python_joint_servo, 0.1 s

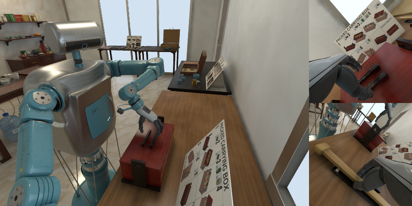R joints 51 45 -16 43 79 -100 -107, 480 -467 28, 0 1 -100, 6 100 1, 15, tips 15 34 126, 22 64 127, 4 64 126. L joints 103 10 -100 119 55 -93 110, 420 -16 175, 0 1 -100, -100 0 0, 68, tips 15 -5 124, 21 -88 125, 4 -88 126. Torso joints 280. Base. Camera 632 -601 664, -27 84 -47, 96 29 -3
right.servo_j([0.891, 0.784, -0.280, 0.743, 1.379, -1.741, -1.869])
right.gripper.move(0.015)
right.move_thumb(0.015, 0.034, 0.126)
right.move_index(0.022, 0.064, 0.127)
right.move_middle(0.004, 0.064, 0.126)
left.servo_j([1.804, 0.181, -1.741, 2.080, 0.958, -1.625, 1.928])
left.gripper.move(0.068)
left.move_thumb(0.015, -0.005, 0.124)
left.move_index(0.021, -0.088, 0.125)
left.move_middle(0.004, -0.088, 0.126)
torso.move(0.280)
base.move(0.000, 0.000, 0.000)

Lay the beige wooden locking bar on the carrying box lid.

right.servo_j([0.880, 0.800, -0.268, 0.797, 1.391, -1.761, -1.829])
right.gripper.move(0.000)
right.move_thumb(0.014, 0.049, 0.121)
right.move_index(0.022, 0.059, 0.126)
right.move_middle(0.005, 0.057, 0.124)
left.servo_j([1.818, 0.240, -1.732, 2.120, 0.962, -1.612, 1.897])
left.gripper.move(0.069)
left.move_thumb(0.015, -0.005, 0.125)
left.move_middle(0.004, -0.089, 0.126)
